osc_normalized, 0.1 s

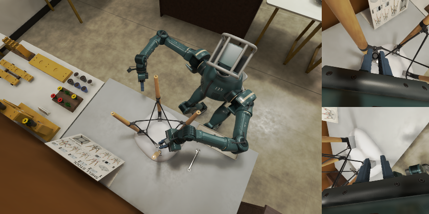R 492 -292 924, 37 44 -81, -38 -73 -57, 25. L 631 135 1033, 62 -30 -72, -44 -90 0, 16. Base. Camera 702 325 2003, -19 -36 -91, -81 59 -6

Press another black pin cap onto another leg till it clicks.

[0.000, 0.000, 0.000, 0.000, 0.000, 0.000, 0.54, 0.000, 0.000, 0.000, 0.000, 0.000, 0.000, 0.99, 0.000, 0.000, 0.000]
